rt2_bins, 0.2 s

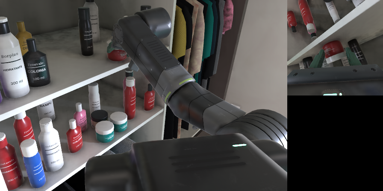R 273 530 1525, 27 78 -56, -82 49 29, 58. Camera -272 -6 1796, 68 54 -50, 63 -77 3

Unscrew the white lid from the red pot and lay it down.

0 130 131 126 128 128 128 120
